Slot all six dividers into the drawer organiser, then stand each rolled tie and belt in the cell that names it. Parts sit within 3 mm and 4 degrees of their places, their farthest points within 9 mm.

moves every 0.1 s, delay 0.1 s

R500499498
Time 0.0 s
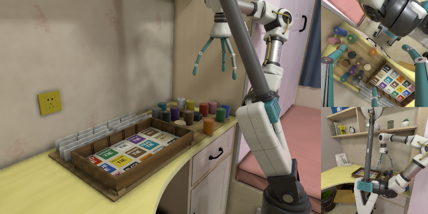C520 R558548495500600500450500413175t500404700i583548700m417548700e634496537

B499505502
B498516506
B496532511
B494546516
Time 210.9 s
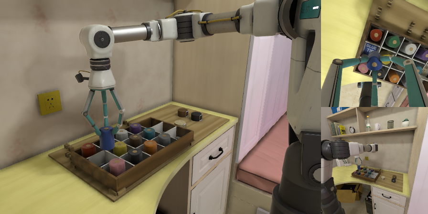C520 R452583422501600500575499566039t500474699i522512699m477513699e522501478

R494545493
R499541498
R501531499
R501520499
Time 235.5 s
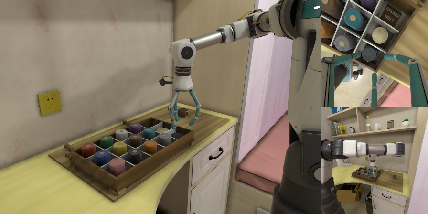C520 R519596474500600500564500577074t500449699i533519699m466519699e599498504

Rt500505501
R501499502t500495500i508505500m493505500
R503499514t500488500i512507500m488507501
R505499529t500483500i516509500m484509501
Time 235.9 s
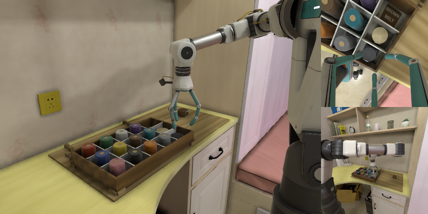C520 R519596474500600500563500577080t500449700i538522700m462522699e599498504

R508500547t500488500i512507500m488507500
R510500558t500495500
R511500565t500501500
R511500568t500503500
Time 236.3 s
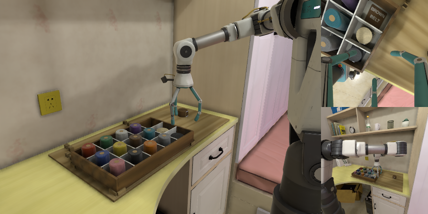C520 R522597490500600500564500577111t500435700i552530700m448530699e604496504

R511500568t500503500
R512500568
R511500568
R511500568
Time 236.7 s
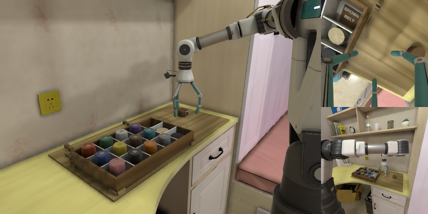C520 R525597514500600499564500577110t500438700i553530700m447530699e608494503

R511500568
R511500567
R511501567
R510503564
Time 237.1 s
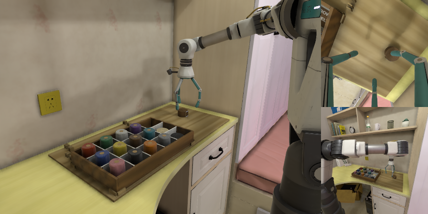C520 R529598537500600499564501577109t500438700i553530700m447530699e607495503

R509510553
R506515538
R504512520
R502506508
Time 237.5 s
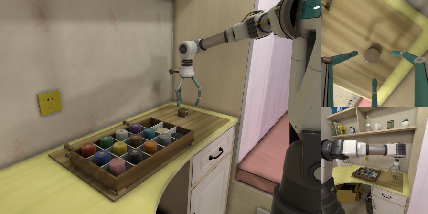C520 R531602555500600499564501577109t500438700i553530700m447530699e600499504

hold
hold
R501499498
R501506498
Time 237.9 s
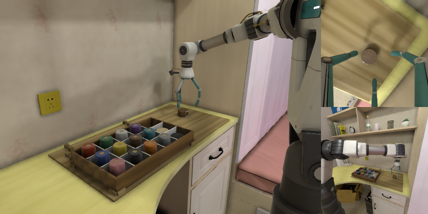C520 R531603556500600500564500577109t500438700i553530700m447530699e599500504

R501514498
R501521498
R501521498
R501515498
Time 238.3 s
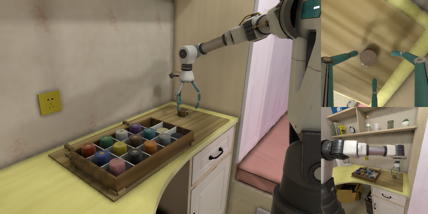C520 R532608556500600500564500577109t500438700i553530700m447530699e598501504

hold
hold
Rt500502500i498499500m503498500
Rt500504500i496497500m505497500
hold
